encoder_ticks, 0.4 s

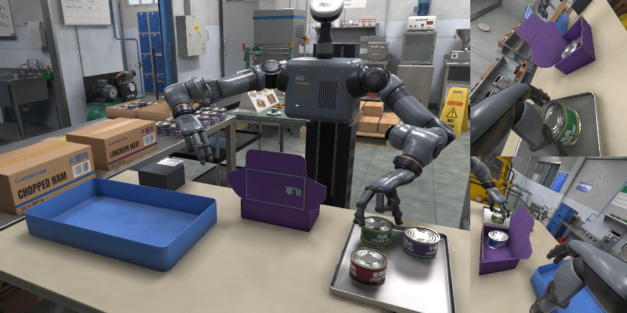R joints 62 50 -43 78 95 -57 -16, 715 -135 1018, 3 26 -97, 66 72 21, 90, tips 17 -6 124, 28 100 125, 6 100 125, -13 40 67. L joints 20 53 -9 95 67 -57 -36, 653 365 911, 31 10 -95, -69 71 -15, 96, tips 17 10 123, 29 -103 124, 6 -104 125, -13 -40 67. Torso joints 635. Base. Camera 1543 490 1371, -80 -50 -32, -52 85 -2
2751,2621,1555,2935,3125,1399,1869,90,17,-6,124,28,100,125,6,100,125,-13,40,67,2275,2649,1945,3134,2808,1395,1641,96,17,10,123,29,-103,124,6,-104,125,-13,-40,67,635,0,0,2048

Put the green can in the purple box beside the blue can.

2751,2622,1556,2936,3126,1399,1869,89,17,-7,124,29,99,125,6,100,125,-13,40,67,2265,2635,1933,3118,2798,1419,1626,96,17,10,123,29,-103,124,6,-104,125,-13,-40,66,635,0,0,2048
